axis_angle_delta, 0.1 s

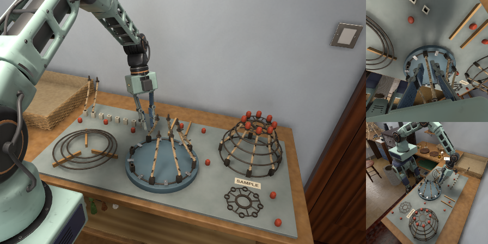R 575 -58 126, -22 -24 -95, 74 -67 0, 23. Base. Camera -164 -320 686, 81 15 -57, 23 -97 8

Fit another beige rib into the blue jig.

position: 1.4 2.6 0.2; rotation: 0.00 0.00 1.00 12.2
base: 0.0 0.0 0.0
